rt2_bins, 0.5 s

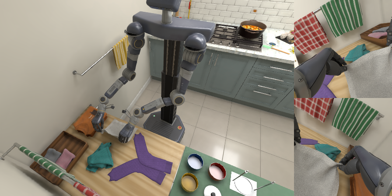R 618 -251 886, 38 28 -88, 90 9 42, 0, tips 15 38 125, 20 51 126, 4 53 126, -13 47 122, -28 48 109. L 601 -65 887, 44 -20 -88, -90 -9 -43, 0, tips 14 -40 125, 20 -53 126, 3 -49 127, -13 -47 122, -27 -49 109. Base. Camera 892 408 1899, -54 -38 -75, -52 85 -6

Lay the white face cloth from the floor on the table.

0 96 127 123 129 121 128 255 128 128 128 128 128 128 128 128 128 128 128 128 128 128 128 95 127 124 128 121 126 255 128 128 128 128 128 128 128 128 128 128 128 128 128 128 128 128 128 128
